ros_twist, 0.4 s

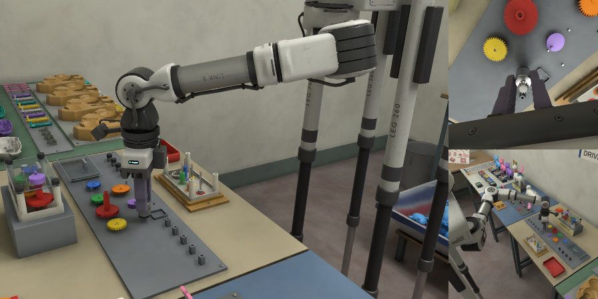R 769 86 44, 0 0 -100, -57 -82 -1, 22. Base. Camera 1036 792 457, -50 -78 -38, -85 53 3

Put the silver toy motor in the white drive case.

twist: {linear: {x: -0.102, y: -0.098, z: 0.135}, angular: {x: 0.00, y: 0.00, z: 0.00}}
gripper: {position: 0.000}
cmd_vel: {linear: {x: 0.000, y: 0.000}, angular: {z: 0.000}}
